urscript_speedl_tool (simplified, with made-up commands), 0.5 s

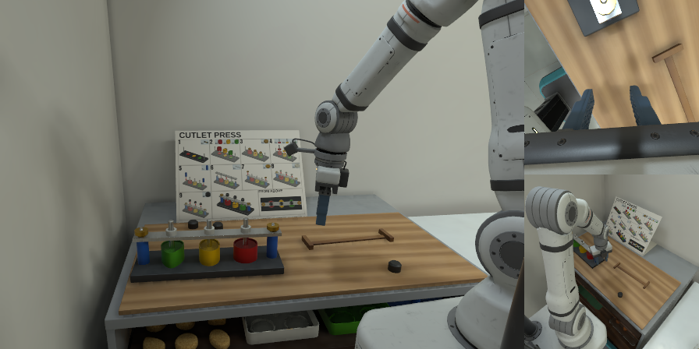R 144 319 758, -6 100 1, 16 0 99, 46. Base. Camera 469, 1 29 96, 100 -3 0

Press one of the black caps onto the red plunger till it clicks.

speedl(in_tool([-0.259, 0.039, 0.081, 0.05, 0.07, -0.60]), a=5)
rq_move(149)
set_base([0.000, 0.000, 0.000])
